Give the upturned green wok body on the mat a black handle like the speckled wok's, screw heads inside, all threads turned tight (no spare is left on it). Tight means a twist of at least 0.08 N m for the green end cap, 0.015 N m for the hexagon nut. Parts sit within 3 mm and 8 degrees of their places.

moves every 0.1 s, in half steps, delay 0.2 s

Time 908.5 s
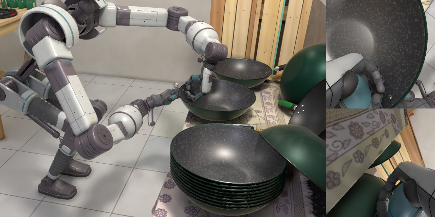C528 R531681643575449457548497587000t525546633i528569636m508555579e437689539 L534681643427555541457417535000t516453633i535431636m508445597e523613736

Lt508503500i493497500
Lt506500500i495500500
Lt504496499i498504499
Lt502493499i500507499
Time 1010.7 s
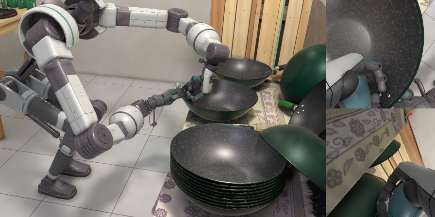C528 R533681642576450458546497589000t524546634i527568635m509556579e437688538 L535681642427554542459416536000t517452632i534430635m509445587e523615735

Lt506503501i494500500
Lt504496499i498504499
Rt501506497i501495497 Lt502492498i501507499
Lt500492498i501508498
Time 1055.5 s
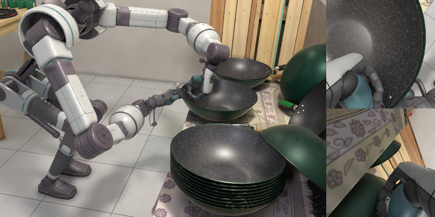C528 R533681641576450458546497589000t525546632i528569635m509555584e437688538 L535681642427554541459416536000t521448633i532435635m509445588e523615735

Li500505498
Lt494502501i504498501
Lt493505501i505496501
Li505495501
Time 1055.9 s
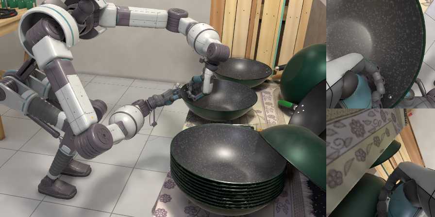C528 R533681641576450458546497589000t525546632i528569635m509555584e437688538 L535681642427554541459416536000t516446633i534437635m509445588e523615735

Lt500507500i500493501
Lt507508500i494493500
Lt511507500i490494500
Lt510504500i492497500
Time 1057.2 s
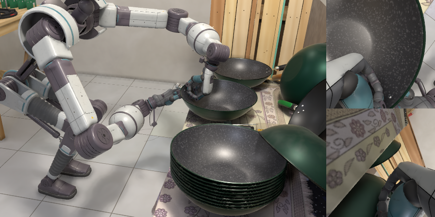C528 R533681641576450458546497589000t525546632i528569635m509555584e437688538 L535681642427554541459416536000t524450632i528434635m509445588e523615735

Lt497494498i502505498
Lt498494499i502505498
Li501505498
Lt495501501i503499501
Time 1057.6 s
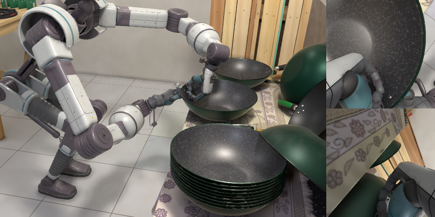C528 R533681641576450458546497589000t525546632i528569635m509555584e437688538 L535681642427554541459416536000t520447632i532436635m509445588e523615735

Lt493504501i504497501
Lt493505501i504496501
Lt498506501i502494501
Lt505508500i497493500
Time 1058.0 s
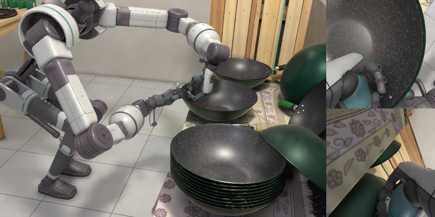C528 R533681641576450458546497589000t525546632i528569635m509555584e437688538 L535681642427554541459416536000t513449633i536434636m509445588e523615735

Lt510508500i492493500
Lt511506500i490495500
Lt507501500i493500500
Lt504495499i498506499
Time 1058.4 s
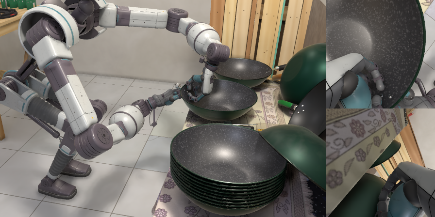C528 R533681641576450458546497589000t525546632i528569635m509555584e437688538 L535681642427554541459416536001t521457633i530426636m509445588e523615735

Lt502491498i501509498
Lt500491498i501509498
hold
Lt498496499i501503499
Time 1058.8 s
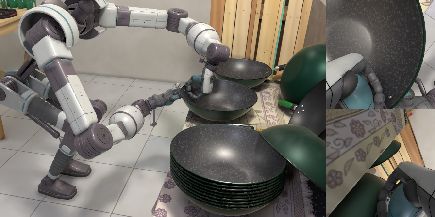C528 R533681641576450458546497589000t525546632i528569635m509555584e437688538 L535681642427554541459416536000t525450632i528434635m509445588e523615735

hold
Lt498496498i503504498
Lt497495498
Lt497494499i503505499
Lt497494499i502505499
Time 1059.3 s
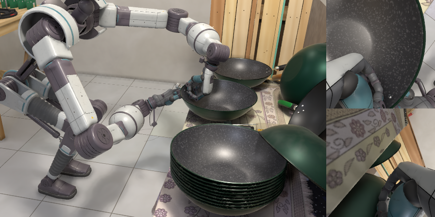C528 R533681641576450458546497589000t525546632i528569635m509555584e437688538 L535681642427554541459416536000t523449632i530434635m509445588e523615735

Lt498494499i501505498
Lt495501501i502500501
Lt494503501i504498501
Lt494505501i505496501
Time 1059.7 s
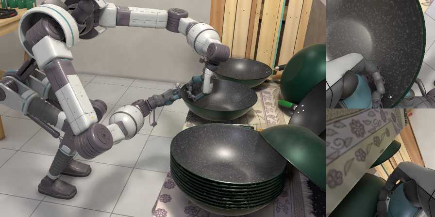C528 R533681641576450458546497589000t525546632i528569635m509555584e437688538 L535681642427554541459416536000t518446632i533437635m509445588e523615735

Lt497505501i504495501
Lt502507500i498493500
Lt508508500i493493500
Lt511507500i490494500
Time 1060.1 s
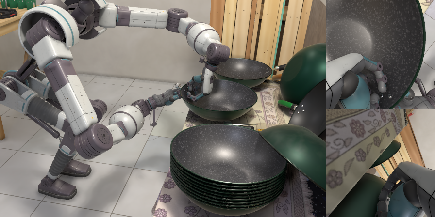C528 R533681641576450458546497589000t525546632i528569635m509555584e437688538 L535681642427554541459416536000t513452633i537432636m509445588e523615735

Lt509503500i492498500
Lt505497499i496503499
Lt503492498i500508498
Lt501490498i501509498
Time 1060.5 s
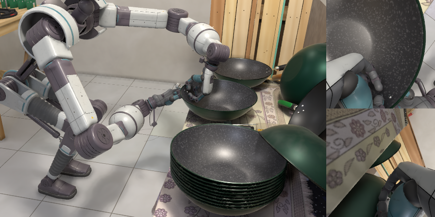C528 R533681641576450458546497589000t525546632i528569635m509555584e437688538 L535681642427554541459416536001t524458633i527427636m509445588e523615735

Lt499493498i501507498
hold
Lt498497499i501504499
Lt498496499i502504499
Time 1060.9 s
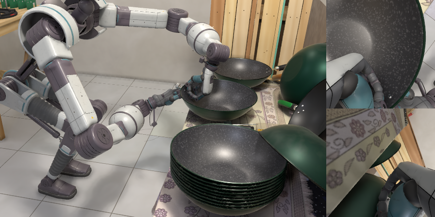C528 R533681641576450458546497589000t525546632i528569635m509555584e437688538 L535681642427554541459416536000t524450632i528434634m509445588e523615735

Lt497495499i503504499
Lt497494499i503505499
Lt497494499
Li501506498
Lt499495499
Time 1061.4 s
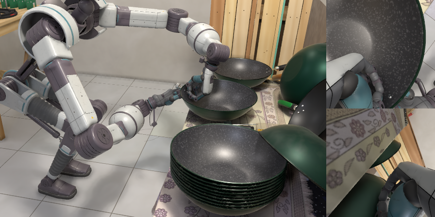C528 R533681641576450458546497589000t525546632i528569635m509555584e437688538 L535681642427554541459416536000t520447632i532435635m509445588e523615735

Lt495502501i504499501
Lt493504501i505496501
Lt494505501i505495501
Lt499506500i501493501
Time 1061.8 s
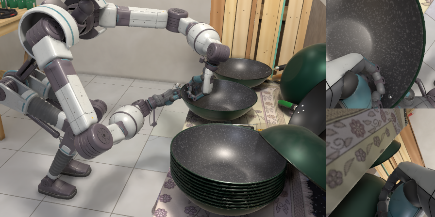C528 R533681641576450458546497589000t525546632i528569635m509555584e437688538 L535681642427554541459416536000t516448633i535437635m509445588e523615735

Lt506507500i495493500
Lt511507500i491494500
Lt510505500i491497500
Lt507500499i495501499
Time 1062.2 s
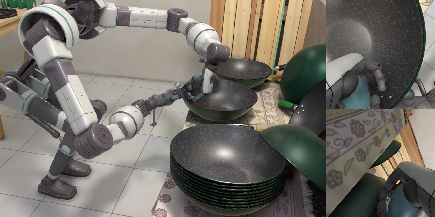C528 R533681641576450458546497589000t525546632i528569635m509555584e437688538 L535681642427554541459416536000t517454633i534429636m509445588e523615735

Lt503494498i498506498
Lt502491498i501509498
Lt499492498i501508498
hold
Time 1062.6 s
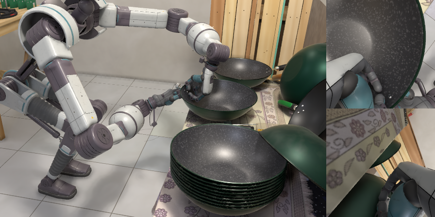C528 R533681641576450458546497589000t525546632i528569635m509555584e437688538 L535681642427554541459416536000t525454632i527430635m509445588e523615735

Lt498496499i501503499
Lt498496499i502504499
Lt497495499
Lt497495499i503505499
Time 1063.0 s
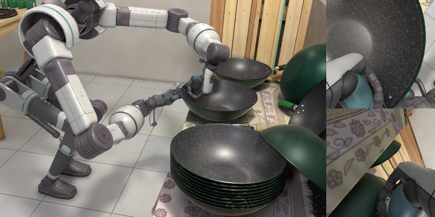C528 R533681641576450458546497589000t525546632i528569635m509555584e437688538 L535681642427554541459416536000t524450632i528434635m509445588e523615735

Lt497494499
Lt498494499i502505498
Li501505498
Lt496501501i503500501
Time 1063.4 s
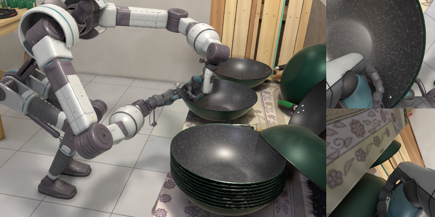C528 R533681641576450458546497589000t525546632i528569635m509555584e437688538 L535681642427554541459416536000t520447632i532436635m509445588e523615735

Lt493504501i504497501
Lt493505501i504496501
Lt497505500i503494501
Lt503507500i497494500
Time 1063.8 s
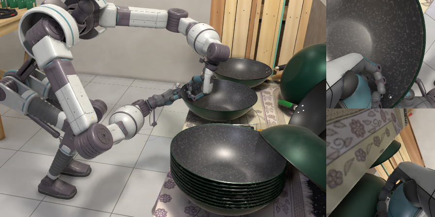C528 R533681641576450458546497589000t525546632i528569635m509555584e437688538 L535681642427554541459416536000t515448633i536436635m509445588e523615735

Lt509507500i492493500
Lt511506500i490495500
Lt508502500i493499500
Lt505496499i497504499
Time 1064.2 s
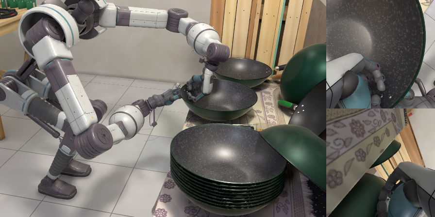C528 R533681641576450458546497589000t525546632i528569635m509555584e437688538 L535681642427554541459416536000t521456633i530427636m509445588e523615735

Lt502492498i500508498
Lt501491498i501509498
Lt499494498
Li501504499
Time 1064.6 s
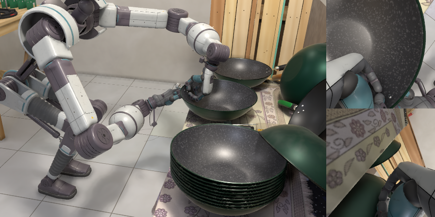C528 R533681641576450458546497589000t525546632i528569635m509555584e437688538 L535681642427554541459416536000t525452632i528432635m509445588e523615735

Lt498496499
Lt498496499i502504498
Lt497495499i503504499
Lt497495499
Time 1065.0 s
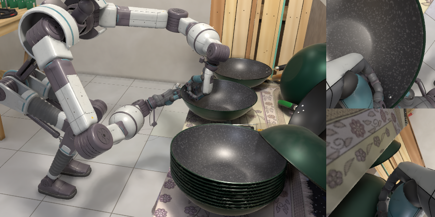C528 R533681641576450458546497589000t525546632i528569635m509555584e437688538 L535681642427554541459416536000t524449632i528434635m509445588e523615735

Lt497495499i502505499
Lt498495499i501505498
hold
Lt499499500i502501499
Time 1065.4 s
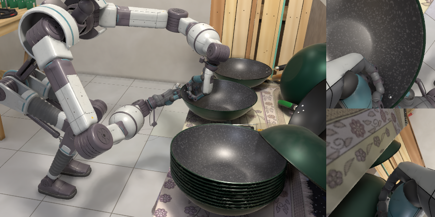C528 R533681641576450458546497589000t525546632i528569635m509555584e437688538 L535681642427554541459416536000t520447632i532436635m509445588e523615735

Lt496503500i504498500
Lt493505501i505495501
Lt495506501i503495501
Lt501507501i499494501
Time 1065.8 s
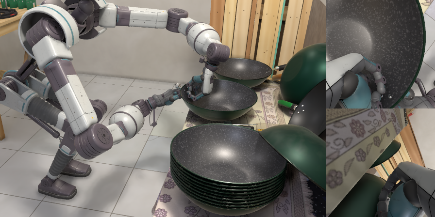C528 R533681641576450458546497589000t525546632i528569635m509555584e437688538 L535681642427554541459416536000t516448632i536435635m509445588e523615735

Lt507507500i494494500
Lt509506500i491495500
Lt499499500i501501500
Lt500499500i500500501m500500502
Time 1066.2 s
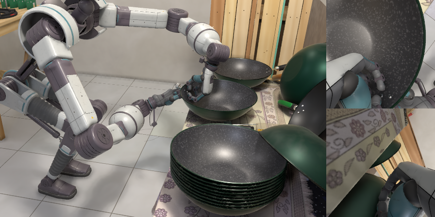C528 R533681641576450458546497589000t525546632i528569635m509555584e437688538 L535681642427554541459416536000t520456633i532427636m509445588e523615735

Lt503501500i497498500m500500505
Rt500502500 Lt504503500i493497499
Lt505503500m500500503
L498500502
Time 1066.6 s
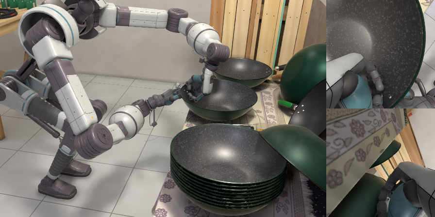C528 R533681641576450458546497589000t525546632i528569635m509555584e437688538 L535681642427554541459416536001t522457633i529426636m509445592e523615735

Lt501501500
L498500502
hold
hold
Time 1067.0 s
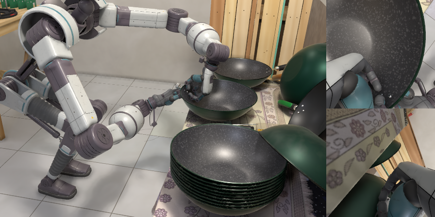C528 R533681641576450458546497589000t524546633i528569635m509555584e437688538 L535681643427554541459416536003t524458633i527426635m509445593e522615736

Rm500500501 Lt500499500i500501500
Lt500495500i500504500
hold
Lt500495500i500504500
Lt500497500i500505500
Lt500497500
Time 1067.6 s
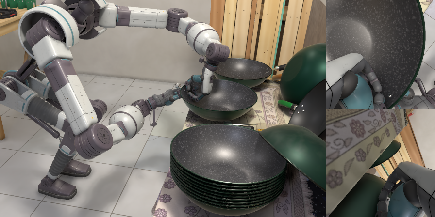C528 R533681641576450458546497589000t524546633i528569635m509555584e437688538 L535681643427554541459416536000t524453633i527430635m509445593e522615736

Lt500501500i500501500
Lt500499498i500502498m500500499
Lt501498498i501503498m500501496
hold
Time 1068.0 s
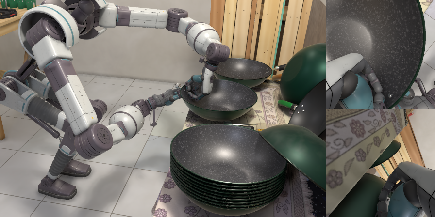C528 R533681641576450458546497589000t524546633i528569635m509555584e437688538 L535681643427554541459416536000t524454633i527431636m509445593e522615736

Lt501496499i501504499m500500496
Li501504498m500500496
Lt501495498i501505498m500500496
Lm500500496
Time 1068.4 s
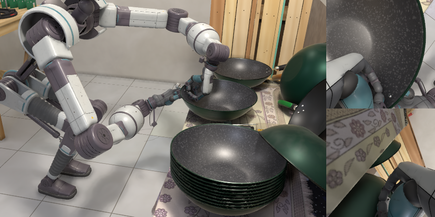C528 R533681641576450458546497589000t524546633i528569635m509555584e437688538 L535681643427554541459416536000t524453633i528431636m509446588e522615736

Lm500500496
Lm500500496
hold
Lm500500497
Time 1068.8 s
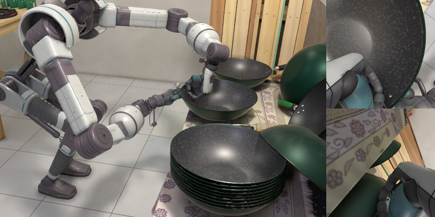C528 R533681641576450458546497589000t524546633i528569635m509555584e437688538 L535681643427554541459416536000t524453633i528431636m509446583e522615736

hold
Lm500499498
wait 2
Lt501497498i501503498m500500502
Lt500503500i501496500m500501503
Lt499505500i500495500m500501504
